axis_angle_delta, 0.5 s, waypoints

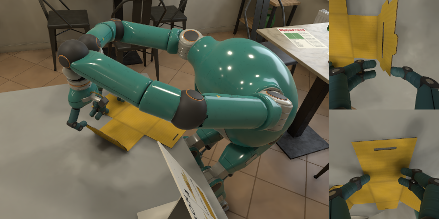R 494 -117 14, -21 27 -94, -86 -51 5, 61, tips 0 -38 137, 12 42 139, -12 38 139. L 609 10 85, -5 -3 -100, 86 51 -6, 27, tips 0 21 127, 12 -23 131, -12 -23 131. Base. Camera 699 589 639, -39 -65 -66, -89 46 8

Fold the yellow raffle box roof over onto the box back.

right position: 0.0 0.0 -0.9; rotation: 0.89 -0.18 -0.42 0.4; gripper: 6.4; thumb: 0.0 -0.3 0.1; index: 0.0 -0.2 0.2; middle: 0.0 0.0 0.0
left position: -1.2 -0.9 0.3; rotation: -0.15 0.92 -0.35 0.5; gripper: 2.8; thumb: 0.0 0.1 0.4; index: 0.0 0.0 0.0; middle: 0.0 0.0 0.0
base: 0.0 0.0 0.0
